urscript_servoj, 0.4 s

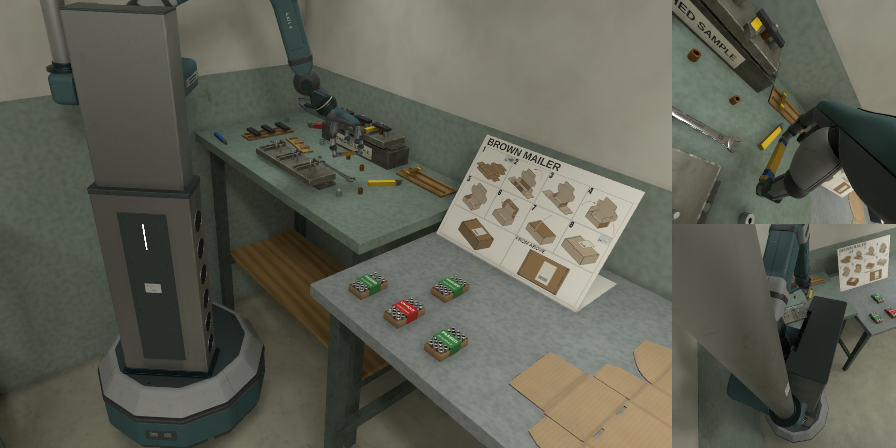R joints 87 51 113 -25 -24, 87 -545 957, -24 -12 -96, 38 -93 2, 44, tips 15 7 125, 15 87 126, 6 45 63. Torso joints 820. Base. Camera -1365 -532 1536, 87 1 -50, 3 -100 4
servoj([1.5213, 0.8831, 1.9757, -0.4294, -0.4254])
rq_move(138)
set_thumb([0.015, 0.007, 0.125])
set_index([0.015, 0.087, 0.126])
set_middle([0.006, 0.045, 0.063])
set_torso([0.820])
set_base([0.000, 0.000, 0.0000])

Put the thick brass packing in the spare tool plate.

servoj([1.4936, 0.8061, 2.0837, -0.4618, -0.4242])
rq_move(178)
set_thumb([0.016, 0.019, 0.124])
set_index([0.016, 0.075, 0.126])
set_base([0.000, 0.000, -0.0006])
